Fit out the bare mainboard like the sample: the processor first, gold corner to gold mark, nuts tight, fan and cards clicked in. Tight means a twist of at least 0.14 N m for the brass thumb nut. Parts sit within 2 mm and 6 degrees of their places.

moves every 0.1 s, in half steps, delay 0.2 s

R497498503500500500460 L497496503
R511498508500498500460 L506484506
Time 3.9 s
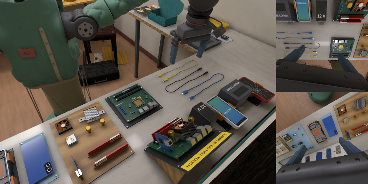C545 R402583302500600500592500539110e277548298 L548586381500600500408500461110e547539508

R533498521500496500460 L520466511
R561500538500492500464 L538456518
R583506552500488500500e593486480 L558452527
R595518558500488500500e603486482 L569456533
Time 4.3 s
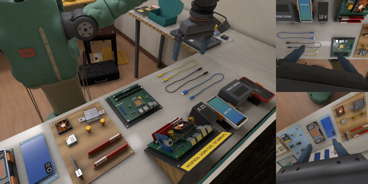C545 R407583305500600500591500541057e281547297 L551582383500600500408500461110e547539509

R593534557499488499500e606500482 L569460533
R583556552499488499500e599516480 L557466528
R569572544501490499500e586528482 L537476520
R557588537501490499500e576540480 L520484511
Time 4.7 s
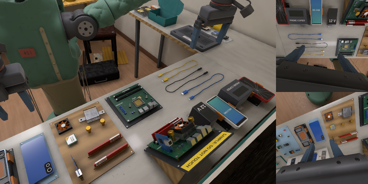C545 R428589317499600499587501550050e302544293 L567574389499600500408499461110e547542512

R542598528500492497500e564548482
R530608521499494499500e552556482 L497494503
R521612516500494500500e544562482
R511600508e533558484
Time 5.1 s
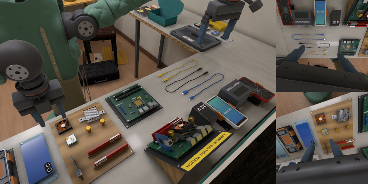C545 R440610325500600500583500555050e317551290 L571571391499600500408500461110e547542513

R503584506501496499500e523550489
R499558504
R497534503499500499500
R497514500
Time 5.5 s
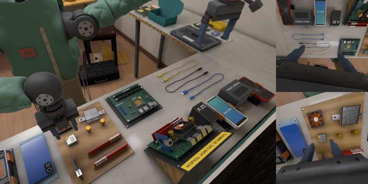C545 R442632326499600501581500558050e323564286 L571571391500600500408500461110e547542513

R497506500
R497502500
hold
hold
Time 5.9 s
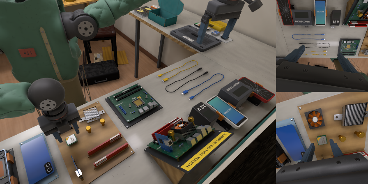C545 R442635326500600500581500558050e323565286 L571571391500600500408500461110e547542513

hold
R499498501
hold
R496496501 L494494503
hold
L494494503
hold
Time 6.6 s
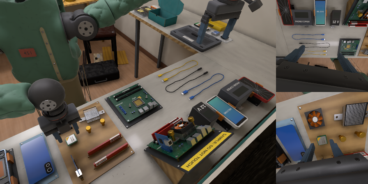C545 R442635326500600500582500558050e323565286 L571571391500600500408500461110e547542513

hold
R499510501
R500522503500498500500
R499526501
R499522501
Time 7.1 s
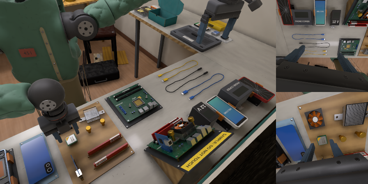C545 R442636326500600500582500558050e323566286 L571571391500600500408500461110e547542513

R497514500
R499508501
R499502501
hold
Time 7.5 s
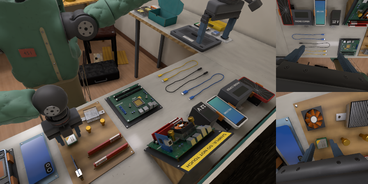C545 R442641326500600500581500559050e324569285 L571571391500600500408500461110e547542513

R497498500500500500484
hold
hold
hold
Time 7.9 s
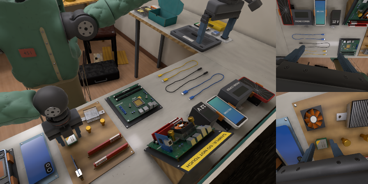C545 R443642326500600500581500559044e324569285 L571571391500600500408500461110e547542513

R497496503
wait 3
R497462500
R506432506500506500500e508468506
R540440531500530500500e554460511
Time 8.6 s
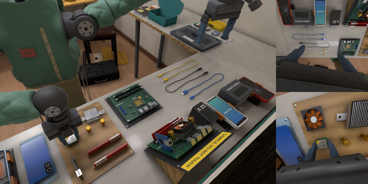C545 R442642327500600500581500559036e324569285 L571571391500600500408500461110e547542513

R576468559500554500500e599470514
R595486572500566500500e623478521
R598494572500572500500e627480528
R595496572499572499500e624484534
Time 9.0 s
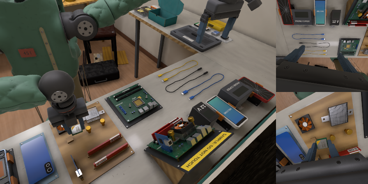C545 R451631333500600500592500540036e335561288 L571571392500600500408500461110e547542513

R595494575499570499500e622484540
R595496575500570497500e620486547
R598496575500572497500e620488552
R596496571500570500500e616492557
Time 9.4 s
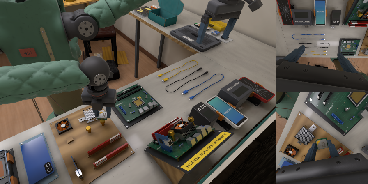C545 R473631349499600500599501487036e360555296 L571571391500600500408500461110e547542513

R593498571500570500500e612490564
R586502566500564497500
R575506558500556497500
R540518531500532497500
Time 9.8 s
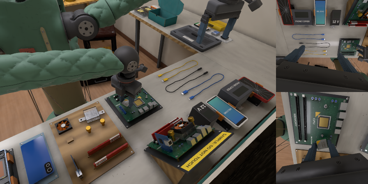C545 R495631365499600500578501437036e385551308 L571571391500600500408500461110e546542513

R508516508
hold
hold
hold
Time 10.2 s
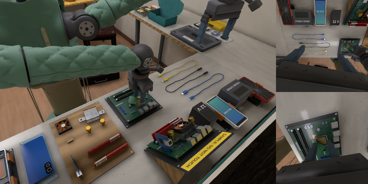C545 R506634373500600500559500419034e396551316 L571571391500600500408500461110e546541513

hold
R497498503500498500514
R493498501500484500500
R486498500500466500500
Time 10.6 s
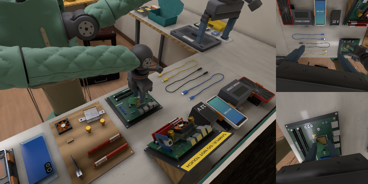C545 R506634373500600500559500419034e396551315 L571571391500600500408500461110e546542513

R480498503500450500500
R477500503500438500500
R477500503500434500500
R479500504500438500500
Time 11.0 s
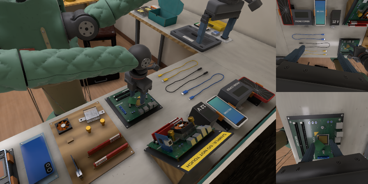C545 R503634373500600500576500435048e394553314 L571571391500600500408500461110e546541513

R483500506500454500500
R487498504500470500500
R493496501500486500500
hold
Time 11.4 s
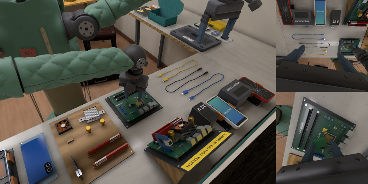C545 R499635374500600500597500475048e392558310 L571571391500600500408500461110e546542513

hold
hold
hold
R497496500
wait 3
R496504501
